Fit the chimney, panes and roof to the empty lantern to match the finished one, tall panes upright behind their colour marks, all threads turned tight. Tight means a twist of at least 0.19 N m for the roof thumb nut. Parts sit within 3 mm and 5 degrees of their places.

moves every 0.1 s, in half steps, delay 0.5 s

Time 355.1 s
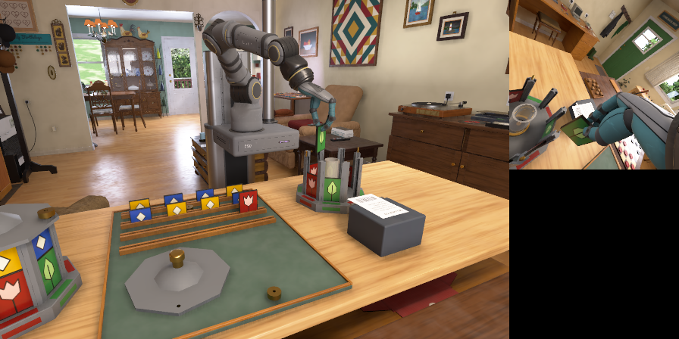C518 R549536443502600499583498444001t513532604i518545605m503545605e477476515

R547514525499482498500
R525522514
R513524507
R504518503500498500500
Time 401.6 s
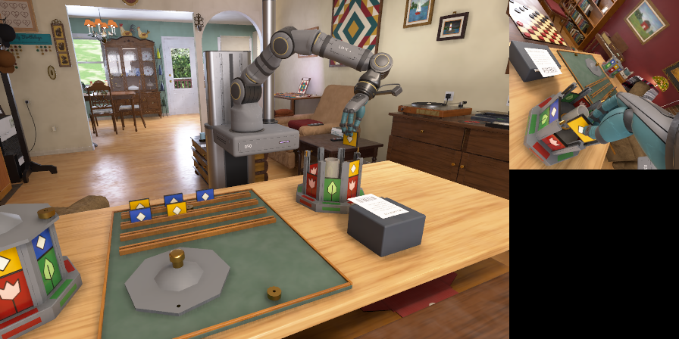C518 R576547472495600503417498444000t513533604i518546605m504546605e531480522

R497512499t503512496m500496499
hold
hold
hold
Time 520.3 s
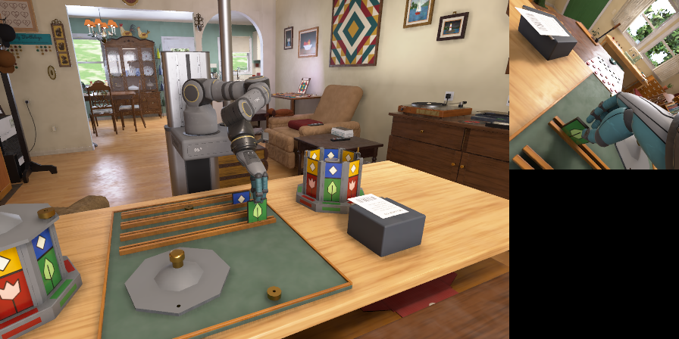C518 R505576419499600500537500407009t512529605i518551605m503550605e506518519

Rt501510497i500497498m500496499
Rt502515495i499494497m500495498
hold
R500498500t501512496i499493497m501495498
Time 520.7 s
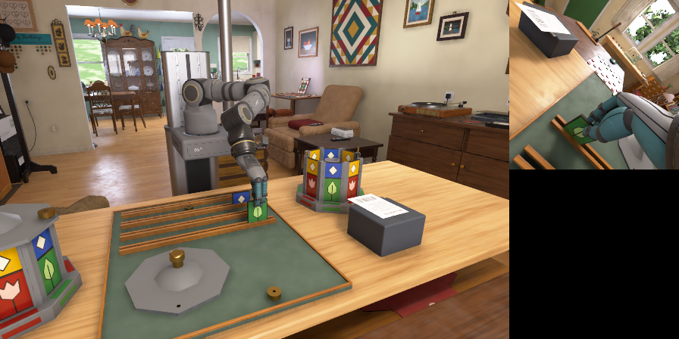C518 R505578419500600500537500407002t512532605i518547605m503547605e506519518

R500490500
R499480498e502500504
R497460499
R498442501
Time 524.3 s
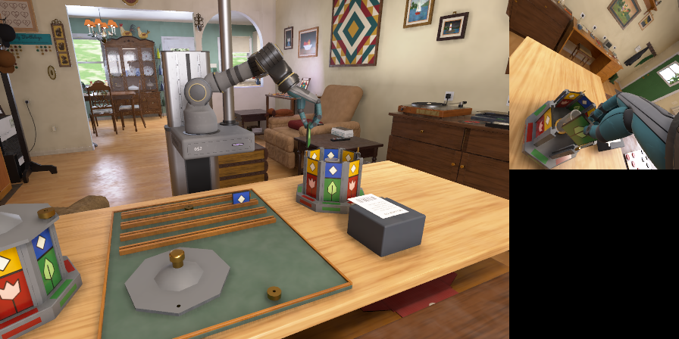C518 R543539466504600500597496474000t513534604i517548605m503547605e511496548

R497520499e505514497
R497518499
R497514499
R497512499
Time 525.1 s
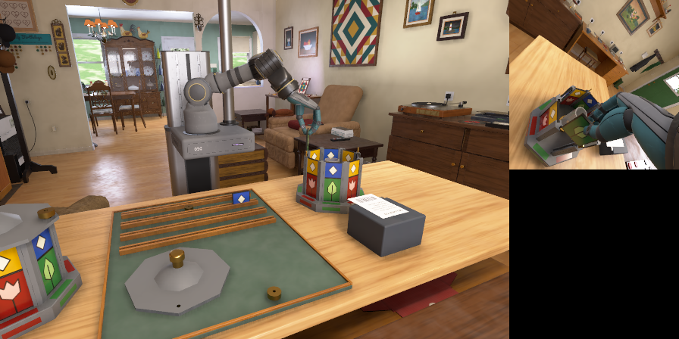C518 R542544466502600497599497483000t513534604i517547605m503547605e511498546

hold
hold
R497498495
R497492495
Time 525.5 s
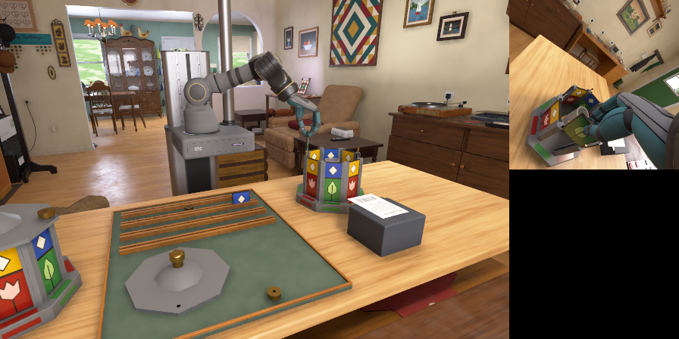C518 R542545466503600497599497483000t513534604i517547605m503547605e512499546

R497480495
R498472496
R497466499
R497470499
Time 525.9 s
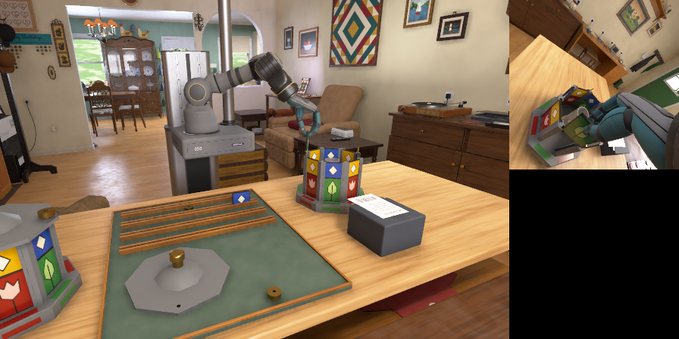C518 R542546466503600497599497483000t513534604i517547605m503547605e512499546

hold
R499488498
hold
hold
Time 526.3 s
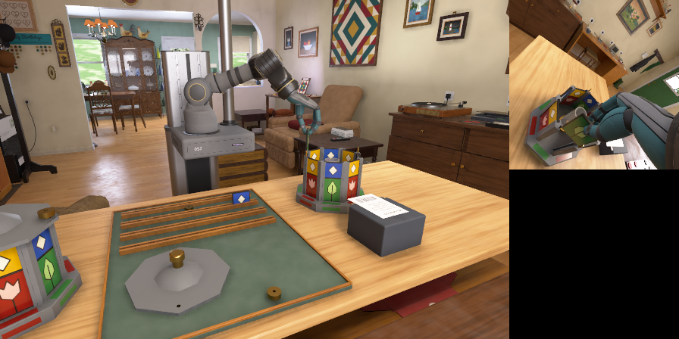C518 R542543466502600497599497483000t513534604i517547605m503547605e511498546

hold
hold
R497504499506498499500
R497510499510498497500
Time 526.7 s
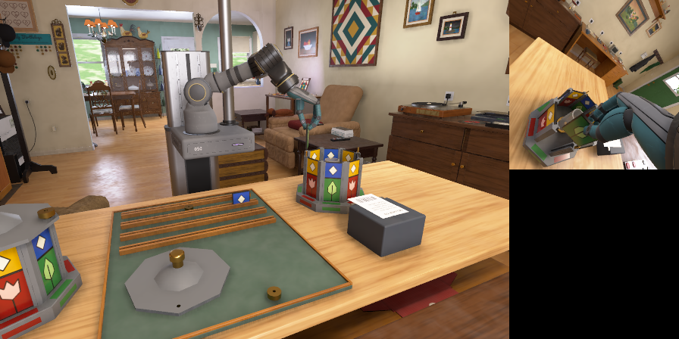C518 R542540466502600497598497483000t513534604i517547605m503547605e511496546

R496516497510498497500
R499518498
R499518498
R499518498
R497516499
R497516499
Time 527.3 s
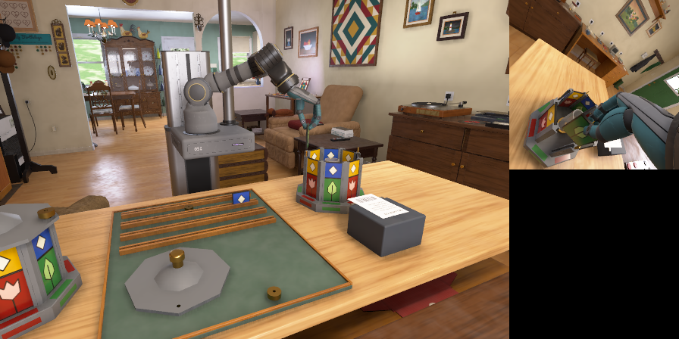C518 R542540466503600499599497483000t513534604i517547605m503547605e510496545

R497514499
R497512499
hold
hold
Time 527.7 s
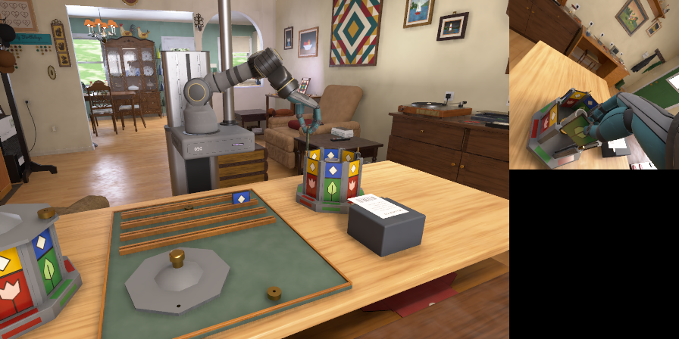C518 R542543466503600502599497484000t513534604i517547605m503547605e511497544

hold
hold
R499506498e504510498
R499516498
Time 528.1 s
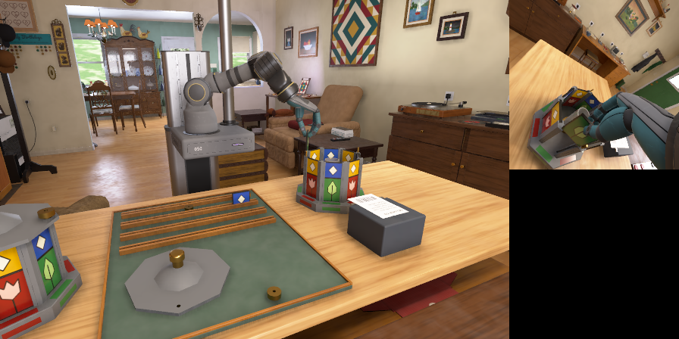C518 R542546466504600502599497484000t513534604i517547605m503547605e511497544

R499532498
R497548499
R497568499
R497584499
R498592501e510540493
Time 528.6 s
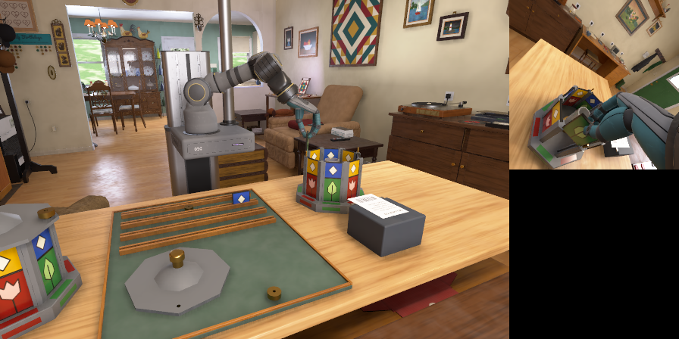C518 R542546466504600502599497484000t513534604i517547605m503547605e511498544

R497594499e510544493
R497582499e508540489
R497568499500500500500t500508497i500494498m500496498e505530493
R497550499t500503499i500498499m500499499e504524494
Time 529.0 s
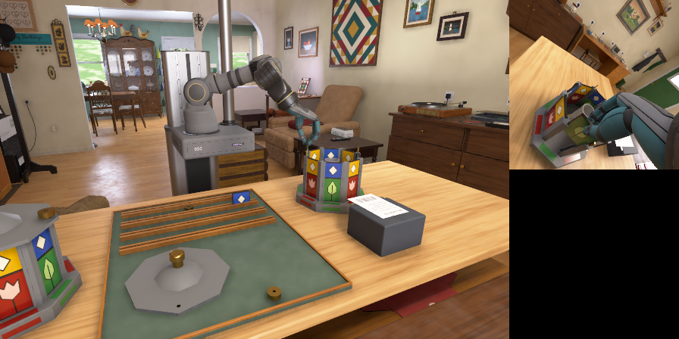C518 R542553466503600502599497484000t513534604i517547605m503547605e512501543

R500534500t500499500i500501500m500501500
R499520498t500499500i500502500m500501500
Rt500498500i500502500m500502500
Rt500498500i500502500m500503500
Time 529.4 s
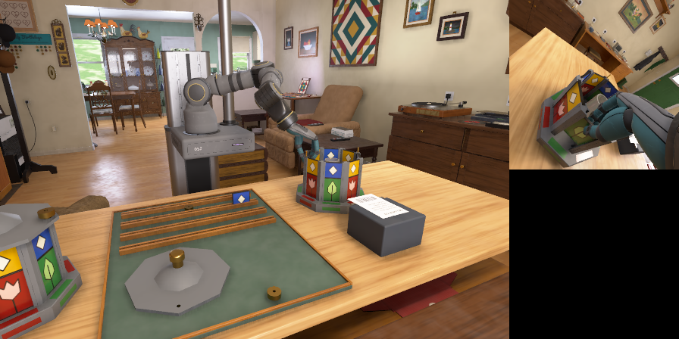C518 R542567466503600502599497484000t513534604i517547605m503547605e513507542

Rt500493500i500505500m500506500
Rt500493500i500505500
hold
Rt500497500
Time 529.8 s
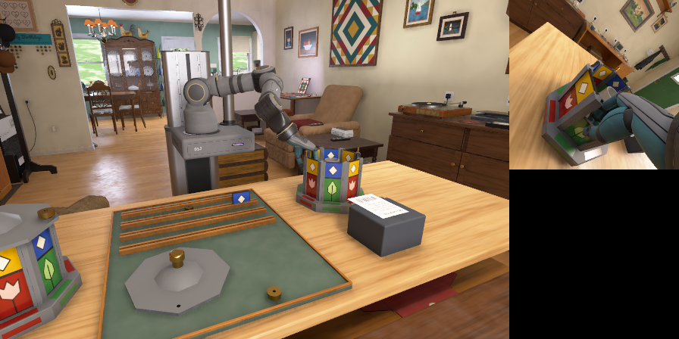C518 R542574466503600502599497484003t513532605i518549605m503548605e514510542

hold
R498490501
R498480501
R497460499
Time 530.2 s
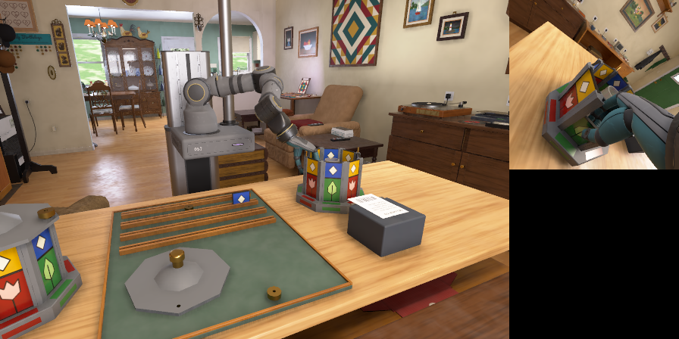C518 R542574466503600502599497484013t512527605i518553605m503553605e514510542

R499440498
R499418498
R499402498e493462508
R495400498500502500500e492464506
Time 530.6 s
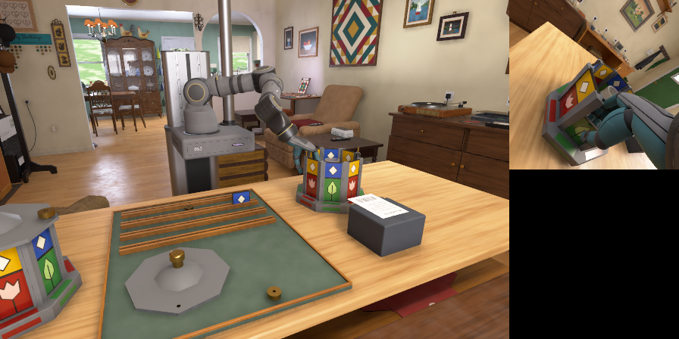C518 R542574466503600502599497484017t512525605i518555605m503554605e514510542

R489408497500504500500e492468506
R478428493501512502500
R467450488501518502500
R453474483501528502500
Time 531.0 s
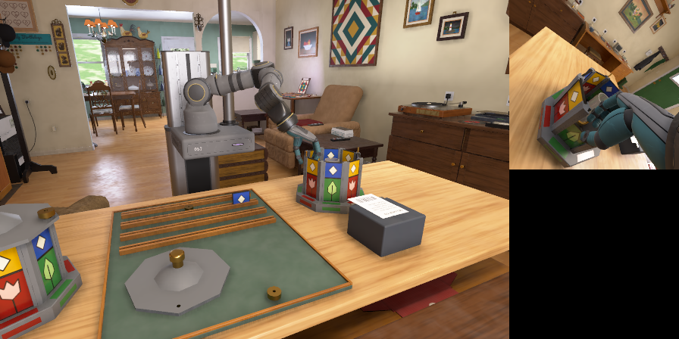C518 R542565466503600502599497484017t512524605i518555605m503554605e513506542

R441492476501534502500
R427510472501544502500
R418524468501548502500e505512506
R412538469501552502500e507520505
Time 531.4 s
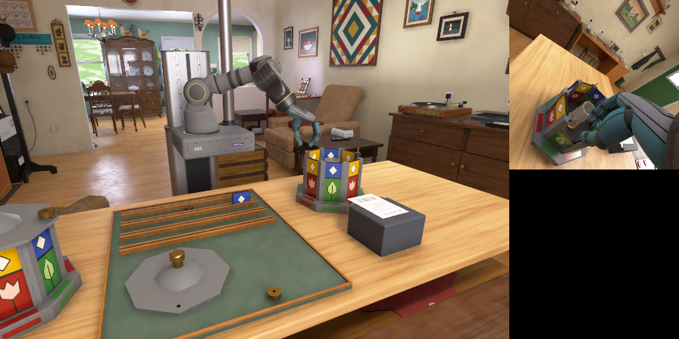C518 R540551465503600502598497481017t512524605i518555605m503554605e512501544

R409546468499554503500e508526503
R408550466499556503500e507528496
R408554466500556504500
R408556466500556504500
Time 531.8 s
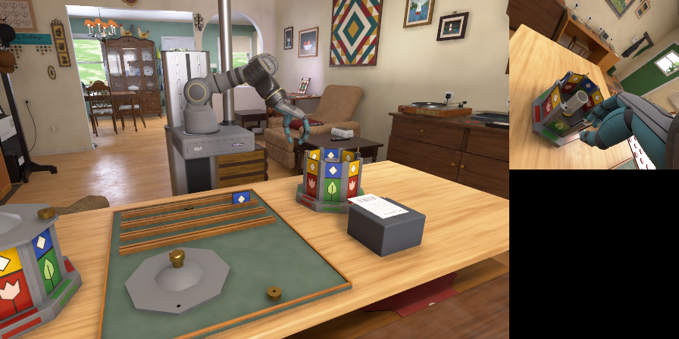C518 R532550462503600502593498463017t512524605i518555605m503554605e511499545

R408556466499554503500
R411556467499554503500e503530480
R416552469499550503500
R425548473499546503500
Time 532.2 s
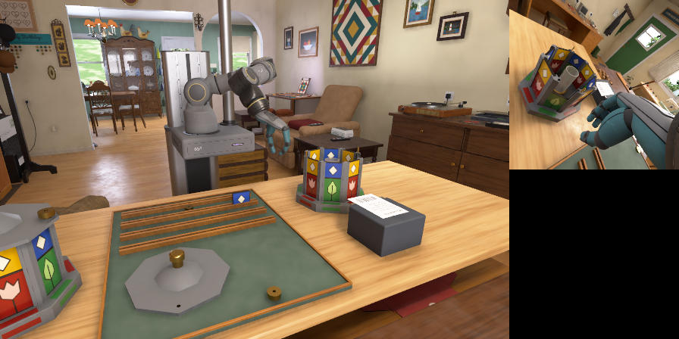C518 R518557457502600501579499438017t512524605i518555605m503554605e512502545

R436542477499538503500
R451544483499530503500
R464544487498520501500e501528484
R478542493500512500500
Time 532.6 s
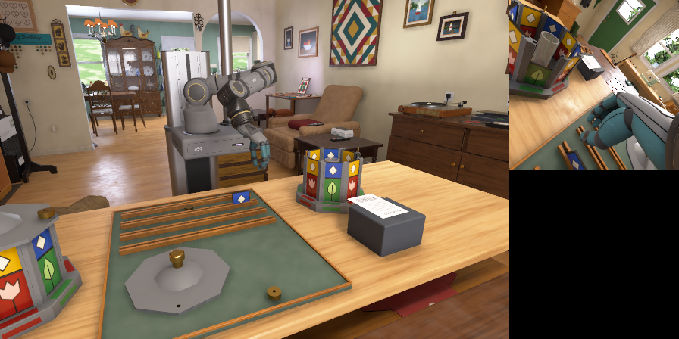C518 R505565451501600501558500418017t512524605i518555605m503554605e513506543

R488536495
hold
hold
hold
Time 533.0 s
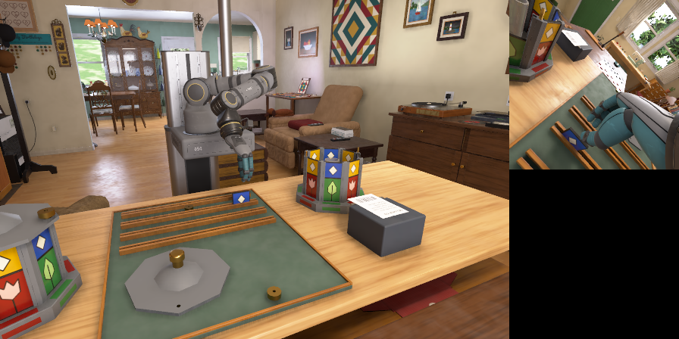C518 R495572448500600501540500408017t512524605i518555605m503554605e513509540

hold
hold
R500506500
R500514500t500504500i500498500m500498500
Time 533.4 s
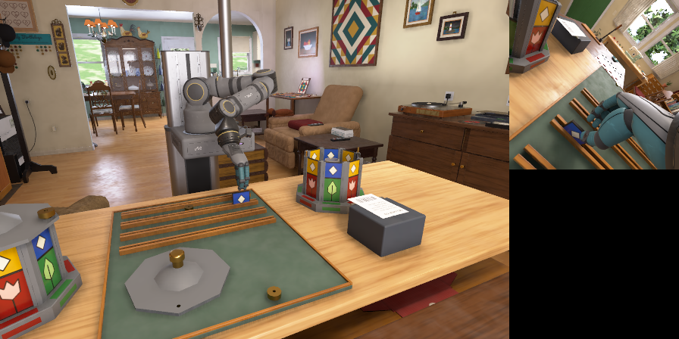C518 R493578447500600501537500407017t512524605i518555605m503554605e514513539

R499524498498500501500t500506500i500495500m500496500
R497532499t500506500m500496500
R497532499t500506500i500495500m500495500
R497528499t500505500i500495500m500495500
Rt500505500i500495500m500495500
R499508498i500495500m500495500
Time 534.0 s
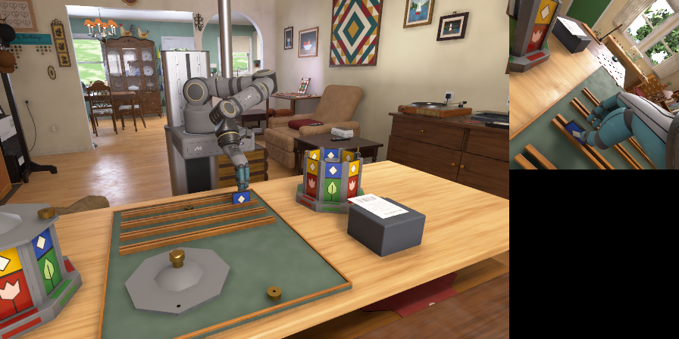C518 R493579447500600501537500407017t512525605i518554605m503554605e514513539

Rt500504498i500498499m500500499
Rt501509496i500496498m500499499
Rt502514494i499494497m501498498
Ri499493497
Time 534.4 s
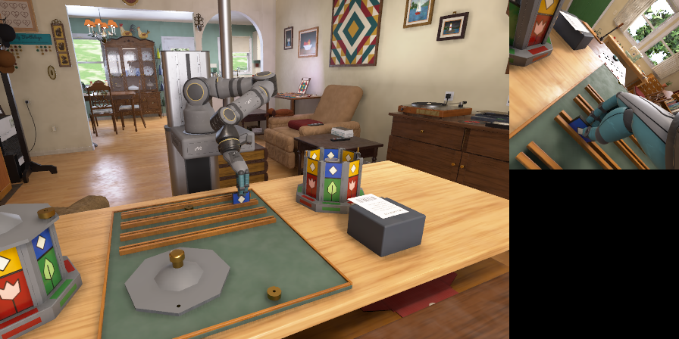C518 R493583447500600500537500407004t512532605i518549605m503549605e514515538

Ri499492497m501496498
hold
hold
R500492500e500502504
